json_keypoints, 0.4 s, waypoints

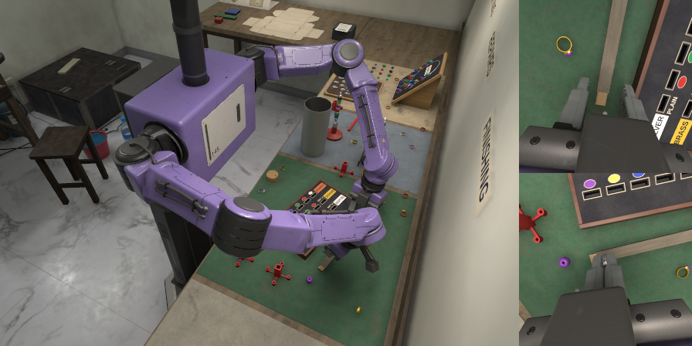R 478 -39 81, -33 14 -93, 28 96 4, 5. L 512 138 48, -5 -26 -96, -98 21 0, 43. Base. Camera 563 -606 930, -34 62 -70, 88 47 -1
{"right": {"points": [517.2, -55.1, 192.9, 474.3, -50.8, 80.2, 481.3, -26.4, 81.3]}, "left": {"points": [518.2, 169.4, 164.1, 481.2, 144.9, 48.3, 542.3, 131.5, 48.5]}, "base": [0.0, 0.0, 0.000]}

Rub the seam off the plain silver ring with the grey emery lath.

{"right": {"points": [491.9, -95.6, 244.9, 451.5, -34.9, 149.1, 464.8, -20.9, 154.5]}, "left": {"points": [487.1, 187.8, 236.7, 450.3, 115.4, 143.0, 512.3, 107.2, 146.0]}}
